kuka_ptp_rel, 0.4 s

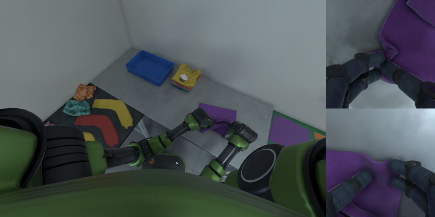R joints 39 -19 127 8 -69 168, 342 -409 19, 0 0 -100, -89 45 0, 21, tips 0 -19 146, 12 19 147, -12 19 147. L joints -56 14 94 11 -70 164, 364 -234 34, 0 0 -100, 31 -95 0, 0, tips 0 9 145, 12 -4 147, -12 -4 147. Torso joints 598. Base. Head 5 62. Camera 95 5 784, 47 4 -88, 9 -100 0

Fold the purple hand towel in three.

R: GRIP(7.6)
R: SET_thumb({thumb_x 0.0, thumb_y 6.1, thumb_z -0.2})
R: SET_index({index_x 0.0, index_y -6.2, index_z -0.7})
R: SET_middle({middle_x 0.0, middle_y -6.1, middle_z -0.7})
